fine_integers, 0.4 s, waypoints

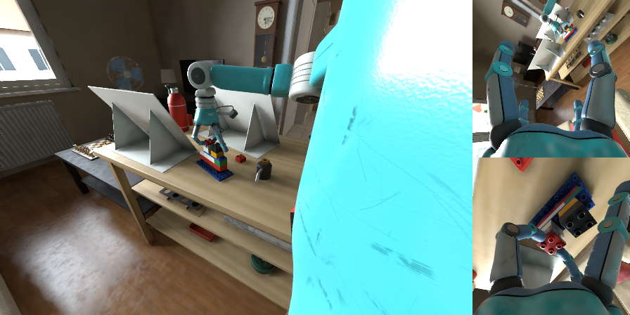R 462 -469 101, 1 0 -100, 31 95 0, 26, tips 0 -20 111, 96 0 109, 0 20 110, -99 0 106. L 421 310 407, 13 -96 -26, -96 -7 -26, 126, tips 0 73 123, 73 0 123, 0 -73 123, -73 0 123. Base. Head -60 30. Camera 122 -78 339, 44 -75 -50, -86 -51 0
46215,-46866,10122,4953,30922,8,2646,0,-1955,11078,9614,0,10867,0,2031,11048,-9866,0,10595,42108,31027,40659,13656,-15535,13277,12610,0,7272,12312,7280,0,12308,0,-7280,12308,-7280,0,12308,0,0,0,-10412,5280

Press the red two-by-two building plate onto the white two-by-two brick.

46251,-46977,9928,4936,30895,18,1147,0,-396,9948,9649,0,10835,0,-282,9374,-9910,0,10515,42072,31025,40674,13647,-15541,13286,12610,0,7274,12311,7282,0,12307,0,-7282,12307,-7281,0,12307,0,-6,0,-10395,5276
